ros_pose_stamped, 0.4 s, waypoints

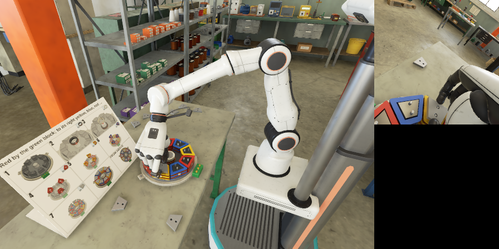R 474 323 48, -5 1 -100, -16 99 2, 20, tips 24 37 154, 25 92 155, 9 64 89, -14 61 80, -31 59 72. Base. Camera 166 790 660, 32 -75 -58, -92 -39 0
pose: {position: {x: 0.4737, y: 0.3226, z: 0.0485}, orientation: {x: 0.078, y: -0.997, z: -0.007, w: 0.024}}
gripper: {position: 0.0200}
thumb: {thumb_x: 0.0241, thumb_y: 0.0370, thumb_z: 0.1538}
index: {index_x: 0.0252, index_y: 0.0923, index_z: 0.1548}
middle: {middle_x: 0.0093, middle_y: 0.0643, middle_z: 0.0893}
ring: {ring_x: -0.0142, ring_y: 0.0605, ring_z: 0.0798}
little: {little_x: -0.0311, little_y: 0.0593, little_z: 0.0724}
base: {forward: 0.0000, left: 0.0000, turn_left: 0.000}

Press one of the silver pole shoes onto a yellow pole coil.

pose: {position: {x: 0.4731, y: 0.3213, z: 0.0443}, orientation: {x: 0.076, y: -0.997, z: -0.008, w: 0.023}}
gripper: {position: 0.0041}
thumb: {thumb_x: 0.0257, thumb_y: 0.0596, thumb_z: 0.1463}
index: {index_x: 0.0284, index_y: 0.0724, index_z: 0.1459}
middle: {middle_x: 0.0093, middle_y: 0.0644, middle_z: 0.0893}
ring: {ring_x: -0.0148, ring_y: 0.0602, ring_z: 0.0800}
little: {little_x: -0.0304, little_y: 0.0589, little_z: 0.0724}
